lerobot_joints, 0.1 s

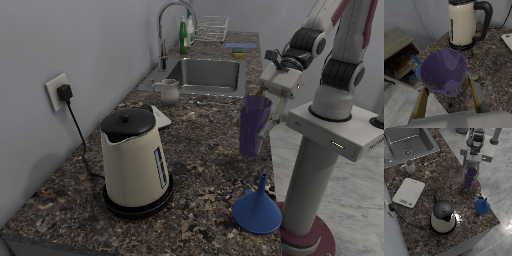R joints -7 7 130 1 -6 0, 572 65 1047, 76 9 -64, 11 -99 0, 72. Camera 1021 456 1412, -47 -70 -54, -83 56 -1
{"j1.pos": -6.8, "j2.pos": 6.6, "j3.pos": 129.7, "j4.pos": 0.8, "j5.pos": -6.3, "j6.pos": -0.5, "grip.pos": 50}

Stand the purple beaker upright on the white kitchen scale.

{"j1.pos": -6.8, "j2.pos": 6.2, "j3.pos": 129.4, "j4.pos": 0.8, "j5.pos": -5.5, "j6.pos": -0.6, "grip.pos": 47}
